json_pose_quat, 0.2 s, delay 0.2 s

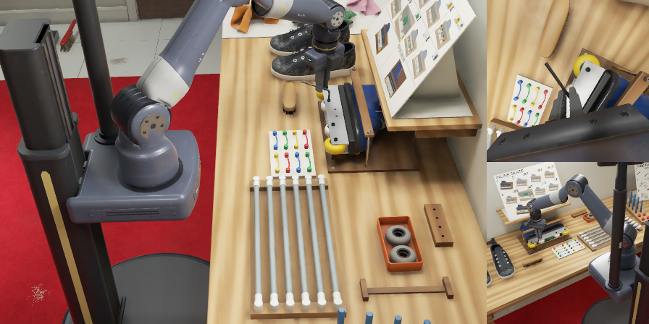R 512 311 120, -4 0 -100, 77 64 -3, 9. Base. Camera 326 -1271 1144, -2 78 -63, 100 0 -4
{"arm": {"position": [0.512, 0.311, 0.120], "rotation": [0.018, -0.424, -0.906, 0.006], "gripper": 0.009}, "base": [0.000, 0.000, 0.000]}

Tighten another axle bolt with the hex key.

{"arm": {"position": [0.512, 0.312, 0.120], "rotation": [0.018, -0.438, -0.899, 0.009], "gripper": 0.000}}
